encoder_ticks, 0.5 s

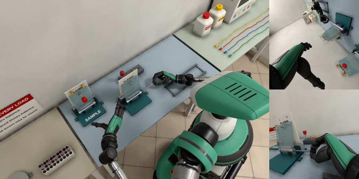R joints 3 56 -23 125 -22 -12 119, 500 -122 51, 42 78 -46, 88 -22 43, 13, tips 14 33 124, 23 58 124, 6 63 125, -10 43 56, -22 42 51. L joints 100 109 -72 121 154 -44 -136, 468 327 327, 95 -18 -25, 19 98 1, 96, tips 15 27 114, 21 -121 115, 4 -122 115, -13 -122 112, -28 -117 92. Torso joints 199. Base. Camera 79 531 1201, 36 -38 -85, -76 -65 -3
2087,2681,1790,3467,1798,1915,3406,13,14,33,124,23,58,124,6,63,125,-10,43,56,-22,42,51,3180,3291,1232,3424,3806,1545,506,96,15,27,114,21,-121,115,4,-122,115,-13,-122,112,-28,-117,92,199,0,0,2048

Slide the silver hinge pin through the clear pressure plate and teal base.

2203,2604,1663,3441,1810,1842,3343,0,15,46,119,23,55,124,6,55,121,-10,43,56,-21,41,51,3180,3291,1232,3424,3806,1545,506,96,15,28,113,21,-121,115,4,-122,115,-13,-123,112,-29,-118,92,199,0,0,2048
